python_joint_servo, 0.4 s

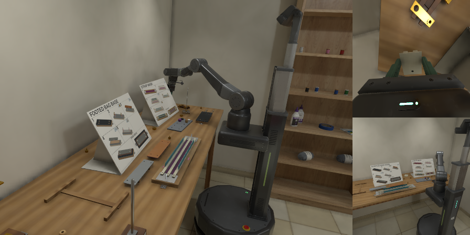R joints 33 73 24 6 79 122, 675 -456 76, 11 4 -99, -41 91 0, 57. Torso joints 447. Base. Camera 68 1531 571, 25 -92 -31, -96 -28 6
arm.servo_j([0.581, 1.274, 0.424, 0.097, 1.375, 2.127])
arm.gripper.move(0.057)
torso.move(0.447)
base.move(0.000, 0.000, 0.000)

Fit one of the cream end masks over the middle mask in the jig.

arm.servo_j([0.606, 1.079, 0.531, 0.121, 1.531, 1.550])
arm.gripper.move(0.047)
